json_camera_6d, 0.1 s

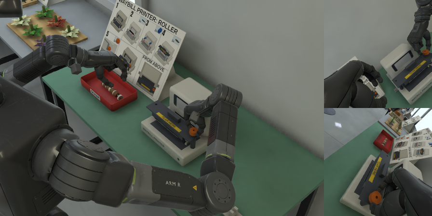R 104 72 1314, 0 75 66, -62 -51 59, 12, tips 15 28 124, 15 66 125, 7 44 68, -10 40 60, -21 40 54. L -149 -91 1324, 34 66 67, -84 53 -9, 30, tips 14 -24 124, 24 -69 125, 6 -69 125, -10 -40 66, -22 -39 60. Base. Camera 1052, -1 -75 -66
{"right": {"position": [0.104, 0.072, 1.314], "rotation": [-0.785, 0.411, -0.465, -0.620, -0.514, 0.593], "gripper": 0.012, "thumb": [0.015, 0.028, 0.124], "index": [0.015, 0.066, 0.125], "middle": [0.007, 0.044, 0.068], "ring": [-0.010, 0.040, 0.060], "little": [-0.021, 0.040, 0.054]}, "left": {"position": [-0.149, -0.091, 1.324], "rotation": [0.417, 0.534, -0.736, -0.841, 0.533, -0.090], "gripper": 0.030, "thumb": [0.014, -0.024, 0.124], "index": [0.024, -0.069, 0.125], "middle": [0.006, -0.069, 0.125], "ring": [-0.010, -0.040, 0.066], "little": [-0.022, -0.039, 0.060]}, "base": [0.000, 0.000, 0.000]}

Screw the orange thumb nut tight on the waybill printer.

{"right": {"position": [0.104, 0.072, 1.314], "rotation": [-0.986, 0.114, -0.120, -0.165, -0.652, 0.740], "gripper": 0.000, "thumb": [0.017, 0.046, 0.119], "index": [0.018, 0.049, 0.120], "middle": [0.007, 0.044, 0.066], "ring": [-0.010, 0.040, 0.059], "little": [-0.021, 0.040, 0.053]}, "left": {"position": [-0.149, -0.090, 1.323], "rotation": [0.417, 0.535, -0.735, -0.841, 0.534, -0.089], "gripper": 0.030, "thumb": [0.015, -0.024, 0.124], "index": [0.024, -0.069, 0.125], "middle": [0.006, -0.069, 0.125], "ring": [-0.010, -0.040, 0.066], "little": [-0.021, -0.039, 0.060]}, "base": [0.000, 0.000, 0.000]}
